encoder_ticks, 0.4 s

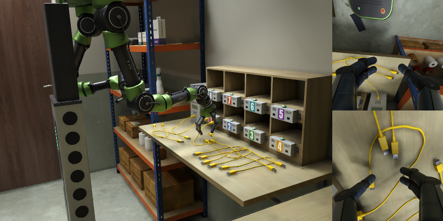R joints -10 11 86 -6 -61 -161, 579 -128 906, -7 10 -99, -99 10 8, 53, tips 0 -35 145, 12 35 147, -12 34 146. L joints -27 -35 135 -43 -104 -66, 284 218 977, 27 0 -96, 0 100 0, 46, tips 0 32 145, 12 -32 146, -12 -31 146. Torso joints 755. Base. Camera -248 -1444 1402, 40 89 -23, 91 -42 -5
1936,2168,3021,1980,1358,220,53,0,-35,145,12,35,147,-12,34,146,1735,1651,3588,1554,862,1294,46,0,32,145,12,-32,146,-12,-31,146,755,0,0,2048

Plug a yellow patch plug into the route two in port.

1909,2223,2979,1912,1354,369,30,0,-25,144,12,27,145,-12,26,145,1735,1651,3588,1554,861,1294,47,0,33,145,12,-32,146,-12,-31,146,755,0,0,2048
